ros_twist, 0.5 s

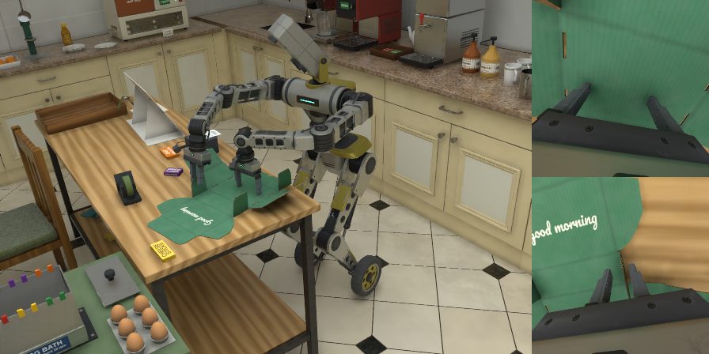R 639 -127 868, 21 0 -98, -2 -100 0, 30. L 502 12 815, 0 0 -100, -2 -100 0, 100. Base. Camera 1684 1322 1781, -62 -63 -46, -68 73 -8

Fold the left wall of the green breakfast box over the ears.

right_twist: {linear: {x: 0.000, y: -0.002, z: -0.016}, angular: {x: 0.00, y: 0.00, z: 0.00}}
right_gripper: {position: 0.030}
left_twist: {linear: {x: 0.000, y: 0.000, z: -0.016}, angular: {x: 0.00, y: 0.00, z: 0.00}}
left_gripper: {position: 0.100}
cmd_vel: {linear: {x: 0.000, y: 0.000}, angular: {z: 0.000}}
